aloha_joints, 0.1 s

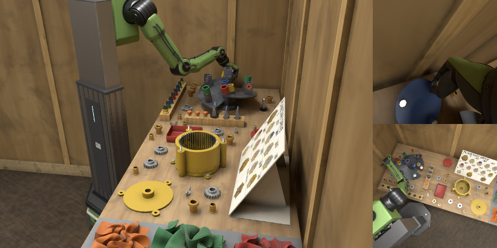R joints 24 12 75 -64 17, 623 -285 60, 1 -2 -100, 95 -32 1, 1, tips 16 34 123, 16 57 125, 7 44 63, -11 43 56. Torso joints 760. Base. Camera -1072 -1515 782, 65 62 -44, 68 -73 -2
[0.426, 0.213, 1.317, -1.118, 0.290, 0.01, 0.016, 0.034, 0.123, 0.016, 0.057, 0.125, 0.007, 0.044, 0.063, -0.011, 0.043, 0.056, 0.760, 0.000, 0.000, 0.000]

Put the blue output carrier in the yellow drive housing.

[0.376, 0.214, 1.382, -1.073, 0.283, 0.00, 0.021, 0.073, 0.102, 0.024, 0.020, 0.101, 0.007, 0.045, 0.063, -0.010, 0.043, 0.056, 0.760, 0.000, 0.000, 0.000]
